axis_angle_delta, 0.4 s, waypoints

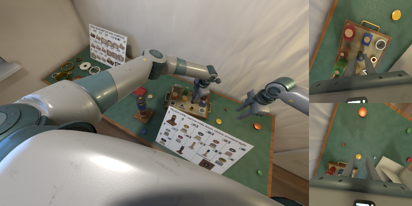R 557 -358 178, 1 0 -100, -99 -15 -1, 41. L 642 -106 84, 0 0 -100, -87 -50 0, 27. Base. Camera 119 19 812, 46 17 -87, 34 -94 0

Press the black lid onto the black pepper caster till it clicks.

right position: 0.0 0.0 0.0; rotation: -0.11 0.00 0.99 0.5
left position: 0.0 0.0 -1.0; rotation: -0.10 -0.19 -0.98 0.8; gripper: 1.7
base: 0.0 0.0 0.0
